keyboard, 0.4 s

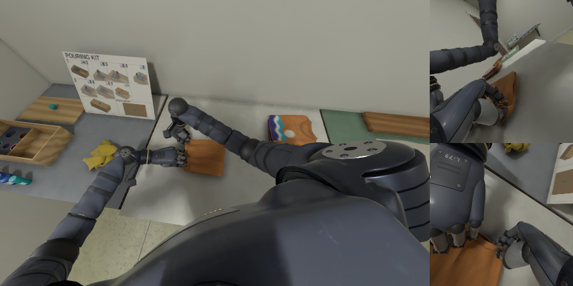R -134 610 356, 46 87 -15, -83 49 27, 0, tips 16 43 122, 21 57 125, 4 56 124, -13 52 122, -28 54 109. L -149 611 236, 45 89 6, -88 46 -12, 0, tips 16 -42 122, 21 -59 125, 4 -57 125, -13 -53 122, -28 -55 109. Base. Head -25 60. Camera 639, 0 87 50, 100 0 0

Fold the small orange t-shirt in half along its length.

R> r15 L> r15 x1 thumb 0 -1 -1 ring 0 1 0 little 0 1 0
